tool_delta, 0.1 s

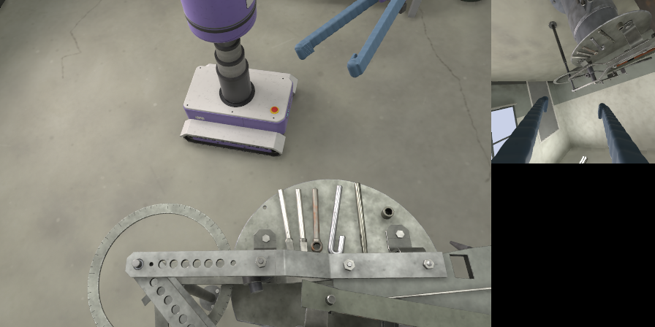R 138 788 658, -71 14 -69, 59 -42 -69, 174. Camera 1894, -9 90 42, 100 10 0

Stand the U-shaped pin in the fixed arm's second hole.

R518516520516505520479
